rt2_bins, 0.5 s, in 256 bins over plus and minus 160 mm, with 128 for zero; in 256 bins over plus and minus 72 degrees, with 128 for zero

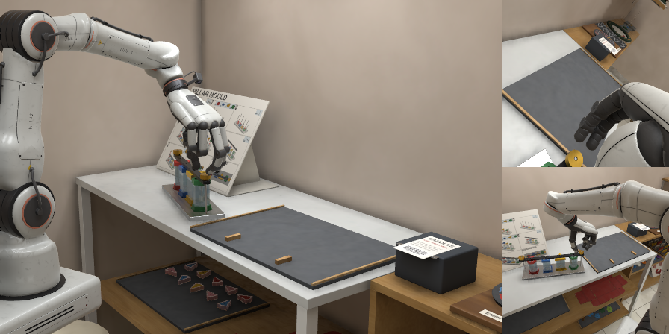R 511 -166 944, 0 0 -100, -21 -98 0, 40, tips 21 36 176, 34 97 178, 9 97 178, -14 58 93, -31 56 84. Base. Camera -880 -1125 1350, 84 49 -24, 51 -86 0

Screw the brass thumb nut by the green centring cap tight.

0 104 139 179 128 128 127 180 128 128 128 128 128 128 128 128 128 128 128 128 128 128 128 128 128 128
